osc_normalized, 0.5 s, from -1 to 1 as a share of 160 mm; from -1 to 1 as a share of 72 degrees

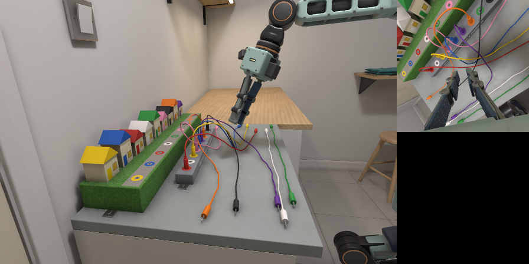R 591 5 132, 39 12 -91, -46 -84 -30, 21. Base. Camera 559 659 303, 21 -93 -31, -98 -21 -5

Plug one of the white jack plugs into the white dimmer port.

[-0.296, 0.561, -0.042, 0.252, 0.262, -0.253, 0.70, 0.000, 0.000, 0.000]
